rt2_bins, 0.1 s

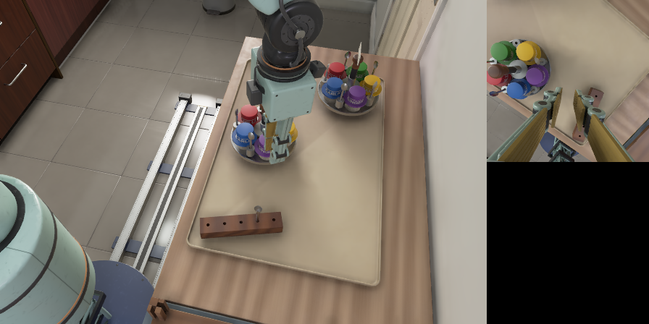R 345 -536 1004, 2 0 -100, -87 -50 -1, 26. Camera -180 -590 1684, 57 13 -81, 23 -97 0

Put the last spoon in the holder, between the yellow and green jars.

0 110 130 125 128 128 105 217
